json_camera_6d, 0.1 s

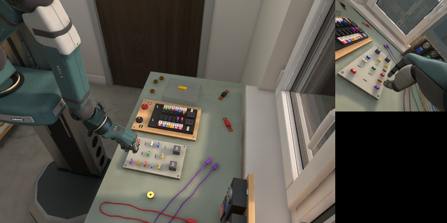R -135 140 881, 9 70 71, 96 14 -26, 4, tips 15 33 124, 15 61 125, 6 43 75. Base. Camera 1533, -1 -68 -73
{"arm": {"position": [-0.135, 0.140, 0.881], "rotation": [0.277, -0.704, 0.654, 0.956, 0.137, -0.258], "gripper": 0.004, "thumb": [0.015, 0.033, 0.124], "index": [0.015, 0.061, 0.125], "middle": [0.006, 0.043, 0.075]}, "base": [0.000, 0.000, 0.000]}

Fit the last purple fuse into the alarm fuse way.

{"arm": {"position": [-0.135, 0.139, 0.882], "rotation": [0.275, -0.704, 0.655, 0.957, 0.135, -0.257], "gripper": 0.005, "thumb": [0.016, 0.033, 0.124], "index": [0.015, 0.061, 0.125], "middle": [0.006, 0.043, 0.075]}, "base": [0.010, 0.000, 0.000]}
